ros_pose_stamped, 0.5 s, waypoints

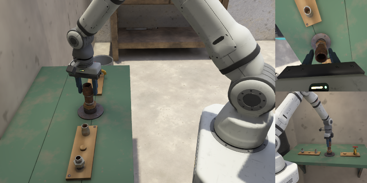R 607 -97 106, 1 -1 -100, 100 8 1, 51. Base. Camera 211 578 647, 22 -78 -58, -96 -28 1
pose: {position: {x: 0.6070, y: -0.0972, z: 0.1064}, orientation: {x: 0.679, y: 0.735, z: 0.000, w: 0.004}}
gripper: {position: 0.0508}
base: {forward: 0.0000, left: 0.0000, turn_left: 0.000}

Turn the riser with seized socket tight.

pose: {position: {x: 0.6071, y: -0.0972, z: 0.1062}, orientation: {x: 0.573, y: 0.820, z: 0.001, w: 0.004}}
gripper: {position: 0.0288}
base: {forward: 0.0000, left: 0.0000, turn_left: 0.001}
